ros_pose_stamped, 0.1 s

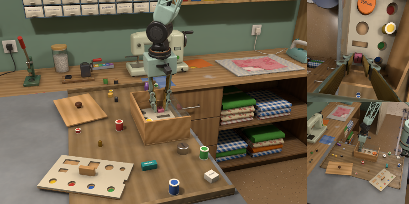R 506 -583 54, -4 -10 -99, 100 0 -4, 35. Camera 826 510 622, -23 -87 -44, -97 26 0
pose: {position: {x: 0.5059, y: -0.5831, z: 0.0544}, orientation: {x: 0.704, y: 0.708, z: -0.050, w: 0.023}}
gripper: {position: 0.0353}

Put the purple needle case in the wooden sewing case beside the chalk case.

pose: {position: {x: 0.5059, y: -0.5830, z: 0.0705}, orientation: {x: 0.704, y: 0.708, z: -0.050, w: 0.023}}
